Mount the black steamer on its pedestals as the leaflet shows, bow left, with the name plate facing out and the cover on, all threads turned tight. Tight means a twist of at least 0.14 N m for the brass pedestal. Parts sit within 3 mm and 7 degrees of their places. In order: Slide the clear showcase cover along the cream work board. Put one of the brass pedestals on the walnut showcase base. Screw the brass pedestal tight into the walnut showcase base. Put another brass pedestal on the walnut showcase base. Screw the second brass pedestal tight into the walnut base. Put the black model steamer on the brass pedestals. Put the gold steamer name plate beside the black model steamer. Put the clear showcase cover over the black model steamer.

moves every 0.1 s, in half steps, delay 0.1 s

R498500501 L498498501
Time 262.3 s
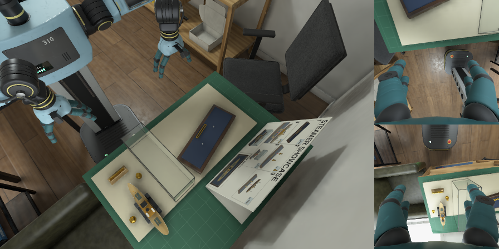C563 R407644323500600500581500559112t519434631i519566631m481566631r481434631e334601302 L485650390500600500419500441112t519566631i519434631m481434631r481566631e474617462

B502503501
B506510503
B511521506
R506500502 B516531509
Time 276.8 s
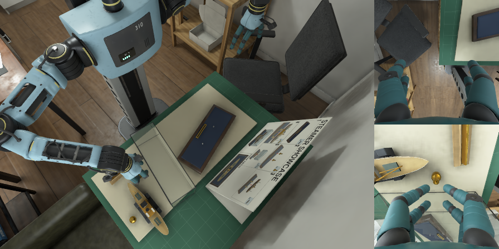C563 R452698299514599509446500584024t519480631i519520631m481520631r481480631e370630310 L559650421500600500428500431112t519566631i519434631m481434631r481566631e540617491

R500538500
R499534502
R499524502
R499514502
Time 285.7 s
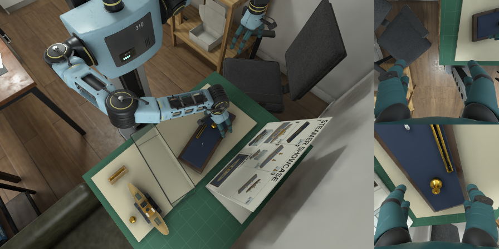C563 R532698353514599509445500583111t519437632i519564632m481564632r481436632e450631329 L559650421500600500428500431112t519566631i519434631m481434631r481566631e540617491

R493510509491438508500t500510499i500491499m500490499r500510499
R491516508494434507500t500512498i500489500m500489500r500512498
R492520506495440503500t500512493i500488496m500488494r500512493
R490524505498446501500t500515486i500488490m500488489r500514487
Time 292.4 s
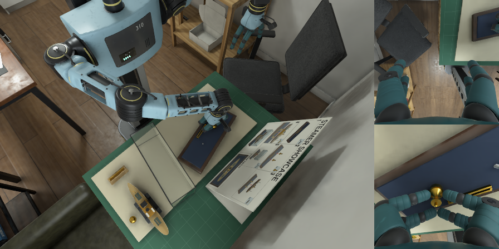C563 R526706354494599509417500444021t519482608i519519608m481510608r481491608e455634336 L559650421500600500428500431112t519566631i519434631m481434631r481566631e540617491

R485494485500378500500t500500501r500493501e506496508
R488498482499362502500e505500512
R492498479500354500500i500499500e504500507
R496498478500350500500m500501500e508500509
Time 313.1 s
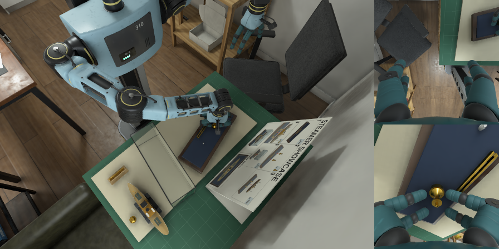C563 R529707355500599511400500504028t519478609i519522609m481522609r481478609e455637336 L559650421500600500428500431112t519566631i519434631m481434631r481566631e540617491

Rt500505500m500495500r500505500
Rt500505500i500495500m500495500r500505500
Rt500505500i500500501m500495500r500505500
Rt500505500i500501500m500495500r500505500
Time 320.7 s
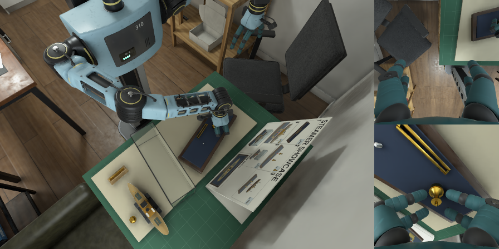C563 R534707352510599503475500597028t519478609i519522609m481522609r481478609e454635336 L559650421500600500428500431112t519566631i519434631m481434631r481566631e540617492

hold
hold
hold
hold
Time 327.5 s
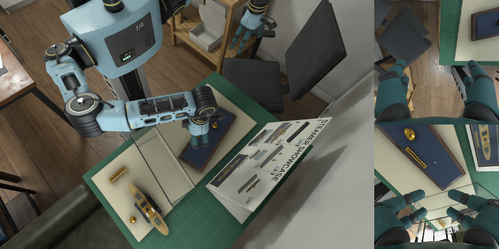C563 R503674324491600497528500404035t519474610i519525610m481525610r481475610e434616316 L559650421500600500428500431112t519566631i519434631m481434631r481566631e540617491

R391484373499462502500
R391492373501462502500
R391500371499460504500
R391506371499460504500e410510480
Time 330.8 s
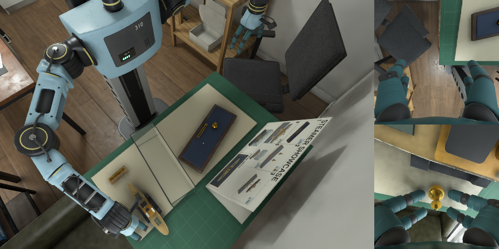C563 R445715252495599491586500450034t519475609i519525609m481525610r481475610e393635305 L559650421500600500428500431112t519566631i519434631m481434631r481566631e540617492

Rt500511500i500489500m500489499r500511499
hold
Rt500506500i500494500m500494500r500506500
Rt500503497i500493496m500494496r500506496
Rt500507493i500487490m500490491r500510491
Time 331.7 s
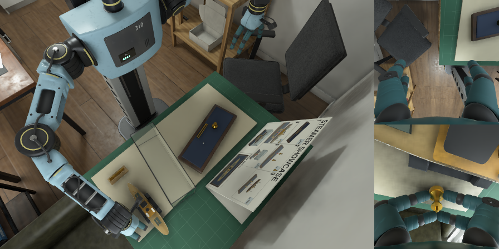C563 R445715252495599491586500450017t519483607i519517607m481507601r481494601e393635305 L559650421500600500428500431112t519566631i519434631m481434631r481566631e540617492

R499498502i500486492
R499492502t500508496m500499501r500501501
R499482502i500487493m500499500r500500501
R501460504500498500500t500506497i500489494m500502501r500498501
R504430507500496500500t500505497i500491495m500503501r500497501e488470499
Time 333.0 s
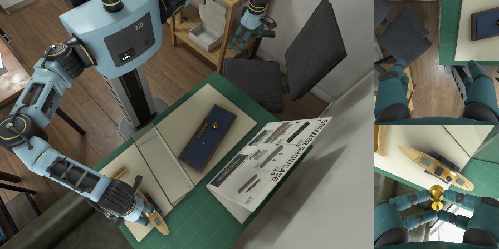C563 R456681262497599490596500474017t519483608i519517609m481508604r481492604e390622305 L559650421500600500428500431112t519566631i519434631m481434631r481566631e540617492

R606436603500432500500
R608450608500430500500t500506497m500501501r500499501
R611466613500428500500
R612480616502426501500t500505497i500491494m500502501r500498501e584484512
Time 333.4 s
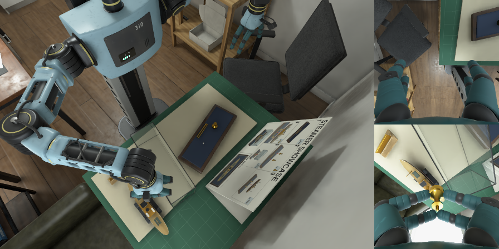C563 R473670278501599489599500510017t519483608i519517609m481508604r481492604e399617305 L559650421500600500428500431112t519566631i519434631m481434631r481566631e540617492

R611494619502426501500t500505498i500492495m500502501r500498501e589490515
R611506619502426499500i500491495r500499501e592496520
R607518618502428499500t500506497i500489494m500499500r500501500e593504525
R604532615502430499500t500507496i500489493r500502499
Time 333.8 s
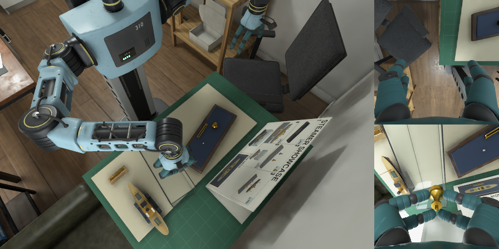C563 R492668297504599491587501550018t519483609i519517609m481510605r481491605e413615307 L559650421500600500428500431112t519566631i519434631m481434631r481566631e540617492

R598546607501434498500
R590560601501438498500r500501499
R578574589501446498500
R565586577501454498500t500506497i500491494m500501500r500499501
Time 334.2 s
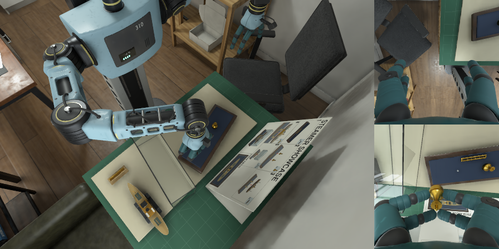C563 R509675315507600494562501579017t519483609i519517609m481509604r481492604e428618312 L559650421500600500428500431112t519566631i519434631m481434631r481566631e540617492

R551594561501464498500e555542534
R537598546501472496500
R525590530501482496500
R512570516501488498500r500499500
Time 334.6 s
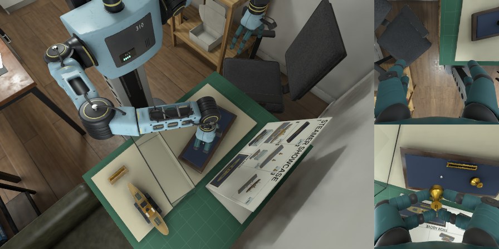C563 R519690326508600496542500591017t519483609i519517609m481509604r481492605e439625318 L559650421500600500428500431112t519566631i519434631m481434631r481566631e540618491

R504548507
R499526502
hold
Rt500505497i500492495m500501501
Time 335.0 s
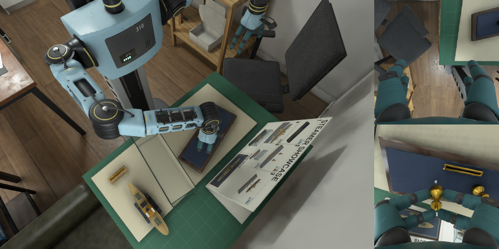C563 R521699329509600497537500593017t519483609i519517609m481509604r481491605e441630320 L559650421500600500428500431112t519566631i519434631m481434631r481566631e540618491

Ri500493496m500502501r500498501
hold
hold
Rt500503499i500495497m500503502r500497502
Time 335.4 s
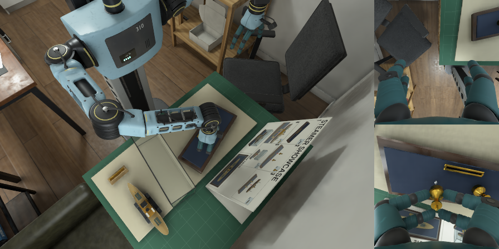C563 R521700329509600497537500593018t519483609i519517609m481511605r481490605e441630320 L559650421500600500428500431112t519566631i519434631m481434631r481566631e540618491

R496502501
R496508501499500498500t500503498m500502501
R496518501499500496500
R496528499497500495500r500500499
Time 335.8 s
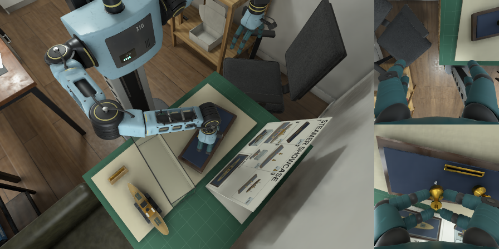C563 R521700329509600497537500593018t519483609i519517609m481513607r481487607e441631320 L559650421500600500428500431112t519566631i519434631m481434631r481566631e540618491

R496532499499500496500t500504498i500494497m500499500
R496528499499500496500i500494496r500501499
R498522501m500499499
R498518501
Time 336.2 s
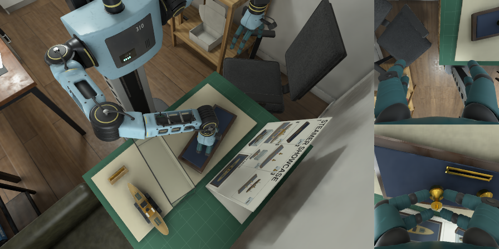C563 R521705328512599496537500593018t519483609i519517609m481513607r481487606e440633319 L559650421500600500428500431112t519566631i519434631m481434631r481566631e540618491

R498512501500504500500
R496508499500512500500
R493504496500536500500
R490502491500568500500i500493496r500501500
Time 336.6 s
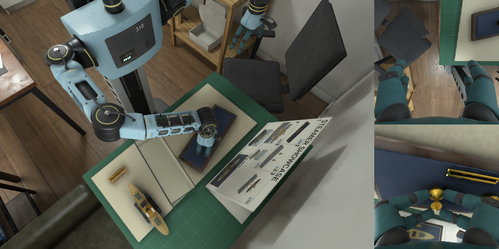C563 R521708328512599496539500592018t519483609i519517609m481512606r481488606e440634320 L559650421500600500428500431112t519566631i519434631m481434631r481566631e540618491

R487500488500600500500t500505497m500499500e509492507
R483500487500624500500t500506497i500491495m500498499r500503499
R478500490498636499500t500507496i500490494m500497498r500503498
R477500493498642499500m500496498r500504498
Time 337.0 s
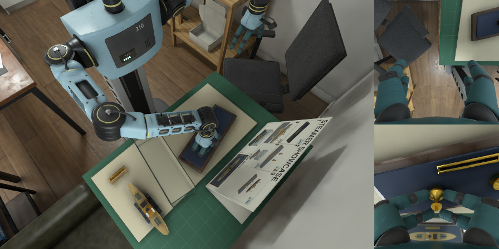C563 R519708327508599491577500564018t519483609i519517609m481512606r481489606e441634320 L559650421500600500428500431112t519566631i519434631m481434631r481566631e540618491

R476500497498644499500i500488493m500496498r500503498e511498512
R475500501498644499500t500507495e515498513
R475500507498644499500t500507496i500489493m500499500
R478500512500644500500m500501500r500499500
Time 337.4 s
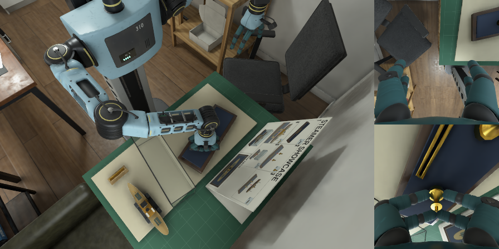C563 R515708325499599487599500489017t519483609i519517609m481508604r481492604e443633322 L559650421500600500428500431112t519566631i519434631m481434631r481566631e540617491

R481500515500644500500t500506497i500490494m500502501
R482500518500644500500r500499501e508506509
R488500521500644500500
R491500523500646500500i500491494
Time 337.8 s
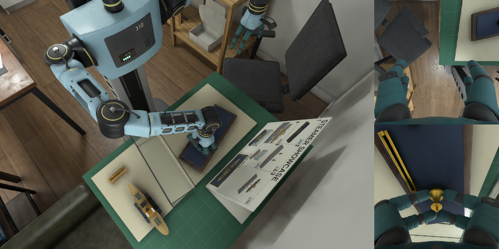C563 R512708327490599492560500420017t519483609i519517609m481509604r481492604e444635323 L559650421500600500428500431112t519566631i519434631m481434631r481566631e540617491

R495500524500646500500
R500500523500646500500e502508501
R504500522500644500500e501506498
R509500519500642500500e499502498
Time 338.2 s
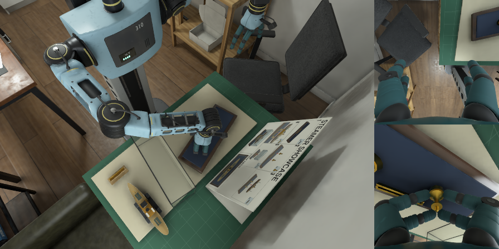C563 R511708331487599502483500401017t519483609i519517609m481509604r481491605e444636323 L559650421500600500428500431112t519566631i519434631m481434631r481566631e540617491

R510500515500626500500
R509500511500600500500
R507500506502568501500
hold
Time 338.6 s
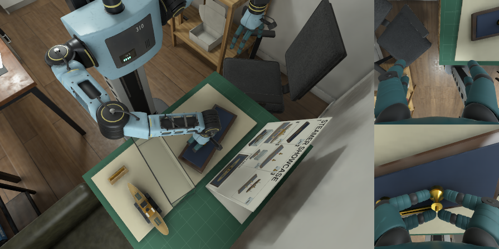C563 R513708334492599509422500437017t519483609i519517608m481509604r481491605e443636322 L559650421500600500428500431112t519566631i519434631m481434631r481566631e540618491

R499500502500516500500
hold
hold
hold
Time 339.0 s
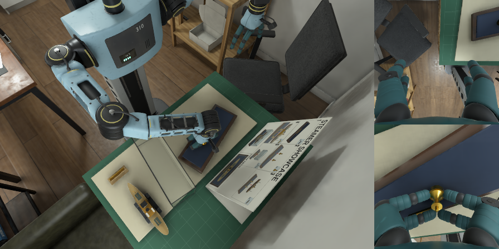C563 R514708335493599511413500451017t519483609i519517608m481509604r481491605e443636322 L559650421500600500428500431112t519566631i519434631m481434631r481566631e540618491

Rt500505498i500492496
R498500499500498500500t500502499i500497499
R496500499500494500500t500499500i500501500m500501500r500499500
R496500499500488500500t500497500i500503500m500503500r500497500
R493494496500464500500t500495500i500505500m500506501r500494501
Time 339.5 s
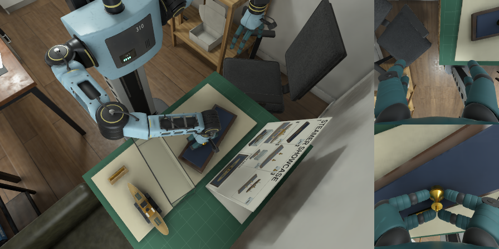C563 R514708335493599511414499449020t519482609i519518609m481510604r481491605e443636322 L559650421500600500428500431112t519566631i519434631m481434631r481566631e540618491

R490488493499434498500t500494500i500505500m500509503r500490503
R487484488499400498500t500497500m500509503r500490503e502490501
R485486485499376498500i500501500m500507503r500492503e502488501
R487492482499362498500t500501500i500499500m500505502e504490501
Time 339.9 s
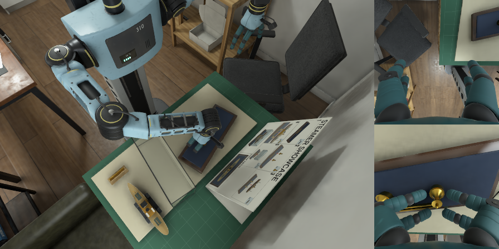C563 R512706333491599507439500420030t519477609i519523609m481518607r481482607e443636322 L559650421500600500428500431112t519566631i519434631m481434631r481566631e540618491

R492496479501354498500e503490503
R496498478500352500500m500502501
R500500477500350500500r500499501
R506500481500350500500
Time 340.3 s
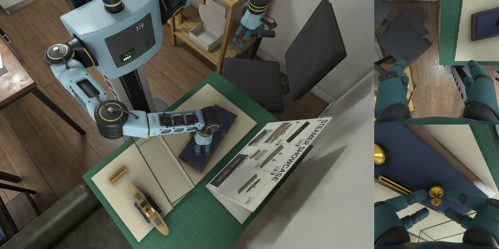C563 R512706330490599498516500401028t519478609i519522609m481522608r481479608e443634322 L559650421500600500428500431112t519566631i519434631m481434631r481566631e540617491

R509498482500350500500e502494501
R513498485500350500500
R516498488498348499500
R519498493498348499500
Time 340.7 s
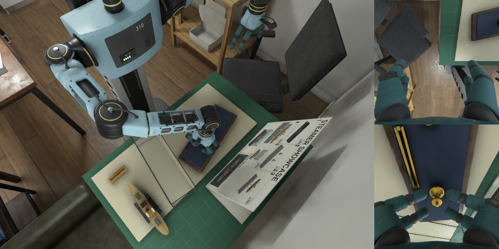C563 R514706327494599491585500447028t519478609i519522609m481522609r481478609e443633321 L559650421500600500428500431112t519566631i519434631m481434631r481566631e540617491

R520498497500348500500e499500498
R520498502500350500500e498498499
R519498506500350500500e499502498
R516498511500350500500e497504497
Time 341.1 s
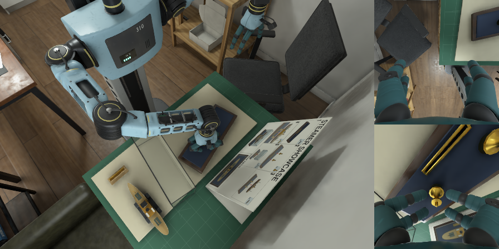C563 R517706326503599490596500529028t519478609i519522609m481522609r481478609e442633321 L559650421500600500428500431112t519566631i519434631m481434631r481566631e540618491

R513502514500350500500e497508497
R512498518500350500500e496508499
R507498521501350498500e496506499
R502498521501348498500e496508499
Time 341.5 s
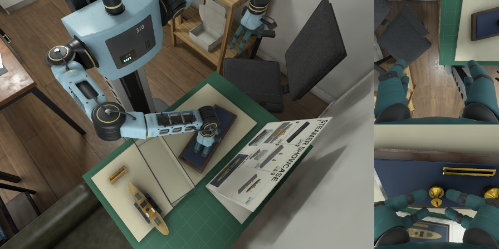C563 R520706329509600496541500591028t519478609i519522609m481522609r481478609e441634320 L559650421500600500428500431112t519566631i519434631m481434631r481566631e540618491

R498500522501348498500e500506500
R491500523498348499500
R488498521500350500500
R484498518500350500500
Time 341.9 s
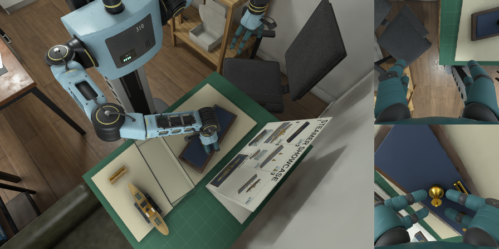C563 R520706332509599504458500591028t519478609i519522609m481522609r481478609e441635320 L559650421500600500428500431112t519566631i519434631m481434631r481566631e540618491

R481500515500352500500e505510506
R480502511501362498500e503508505
R479502507501378498500e503502503
R484502504500416500500
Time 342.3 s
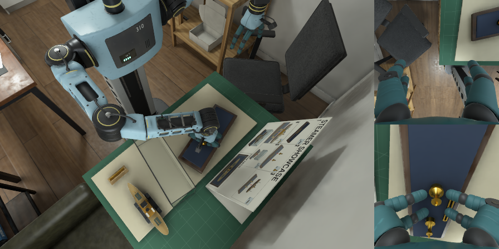C563 R518706335503599510405500532028t519478609i519522609m481522609r481478609e441636320 L559650421500600500428500431112t519566631i519434631m481434631r481566631e540618491

hold
hold
hold
hold
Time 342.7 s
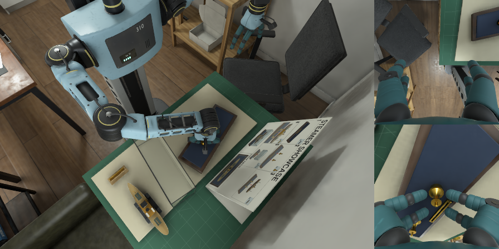C563 R516706335500599510400500505028t519478609i519522609m481522609r481478609e441636320 L559650421500600500428500431112t519566631i519434631m481434631r481566631e540618491

hold
Rt500505500i500495500m500495500r500505500
hold
Rt500505500i500495500r500505500
Rt500505500i500495500m500495500r500505500
Rt500505500i500495500m500495500r500505500
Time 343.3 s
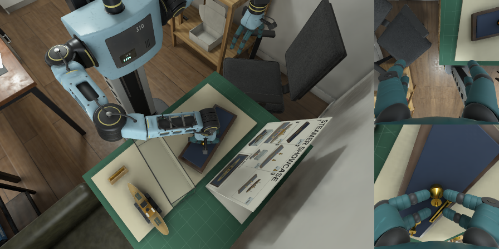C563 R516706335500599510400500505018t519483609i519517609m481518609r481483609e441636321 L559650421500600500428500431112t519566631i519434631m481434631r481566631e540618491

Rt500499500i500495500r500505500
Ri500501500m500495501r500505500
Rt500498500m500495501r500505500
Rm500495500r500505500
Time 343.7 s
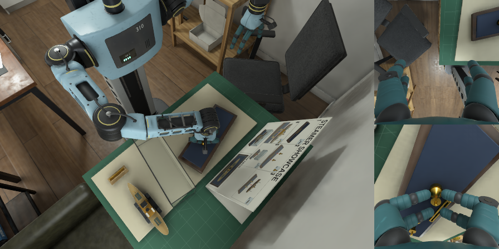C563 R516706335500599510400500505016t519483609i519515609m481512609r481488609e441636320 L559650421500600500428500431112t519566631i519434631m481434631r481566631e540618491

Ri500501500m500495500r500505500
Rm500495500r500505500
Rt500502499i500497498m500497498r500502498
Rt500503498i500495497m500497497r500503497
Rt500504498i500495498m500497497r500503497
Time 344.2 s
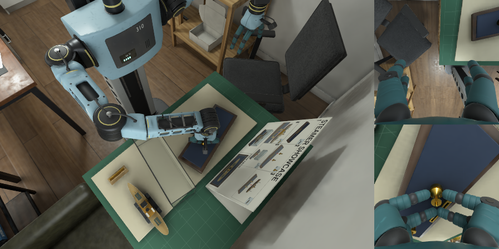C563 R516706335500599510400500505016t519483609i519516608m481507609r481493609e441636321 L559650421500600500428500431112t519566631i519434631m481434631r481566631e540618491

R500500500501516498500
R504500499501544498500m500497498
R509500496500580500500t500503499i500495498r500504498
R512500493500614500500m500496497r500505497e498498499
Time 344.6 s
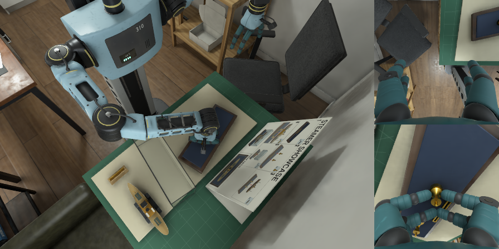C563 R517706335502599510402500518013t519485608i519514608m481506608r481494608e441636320 L559650421500600500428500431112t519566631i519434631m481434631r481566631e540618491

R515500490500636500500t500504498i500494497m500495497e502492501
R515500485501646498500
R509500482501652498500t500505498i500492496m500494496r500506496
R506500479501652498500
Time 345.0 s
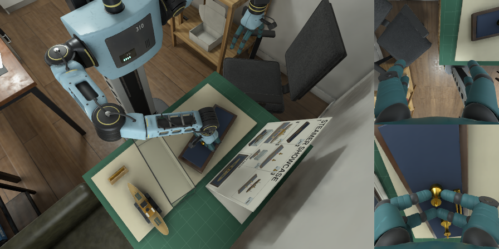C563 R520706333508600506440500580013t519485608i519514608m481506608r481494608e441636320 L559650421500600500428500431112t519566631i519434631m481434631r481566631e540618491

R502500478501654498500t500506497i500491495m500493495r500507495e504494501
R498502477501654498500t500506496i500490494m500492494r500508494e507492504
R492502477501654498500e505492504
R487502480501654498500t500507495i500489492m500491493r500509493e507494504
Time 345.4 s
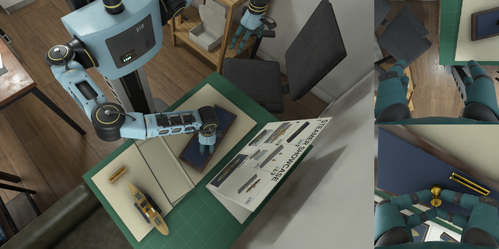C563 R521706330510599497522500597012t519485608i519514608m481506608r481495608e441635320 L559650421500600500428500431112t519566631i519434631m481434631r481566631e540618491

R482502482500652500500e507494506
R479502486500652500500t500508495i500488492m500490492r500510492e509498507
R476502489500654500500e508496509
R474502495498654499500t500508494i500487490m500489491r500511491e508498509
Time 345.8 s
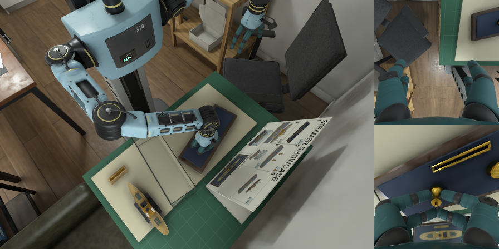C563 R518706326505599491588500547012t519485608i519514608m481506608r481495608e442633321 L559650421500600500428500431112t519566631i519434631m481434631r481566631e540618491

R473502499498654499500e508504509
R474502505500652500500t500509493i500486489m500488490r500512490e507504506
R474502509500652500500e507504506
R477502514500654500500t500510493i500485488m500487489r500512489
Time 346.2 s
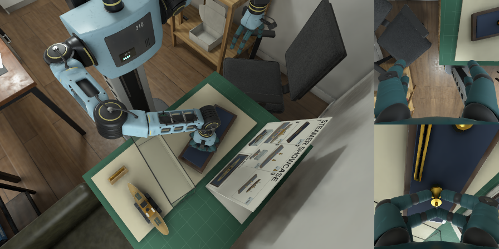C563 R514706326496599490593500463012t519485608i519514608m481505608r481495608e442633321 L559650421500600500428500431112t519566631i519434631m481434631r481566631e540617491

R480502517500654500500
R484502520500654500500i500484487m500486488r500513488
R490502522499654502500e503506505
R493502523501654502500t500511492i500483486m500486487r500514487e503504503
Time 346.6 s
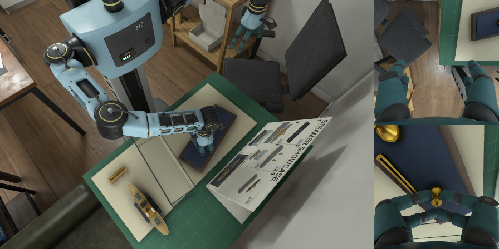C563 R512706329491600497532500405012t519486608i519514608m481505608r481495608e442634322 L559650421500600500428500431112t519566631i519434631m481434631r481566631e540617491

R499502525500652500500e502502501
R504502522500652500500e500506500
R507502521502642501500e498508499
R508502517502626501500e500506500
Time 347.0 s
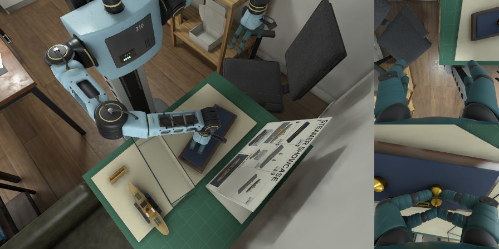C563 R512706333491600505449500414012t519486608i519514608m481505608r481495608e442634321 L559650421500600500428500431112t519566631i519434631m481434631r481566631e540618491

R507502512502594501500
R504502507502556501500
hold
hold
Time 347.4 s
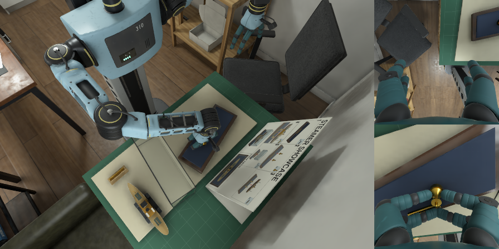C563 R514706334494599509414500449012t518486608i519514608m481505608r481495608e442635321 L559650421500600500428500431112t519566631i519434631m481434631r481566631e540617491

R497502503500502500500
hold
hold
hold
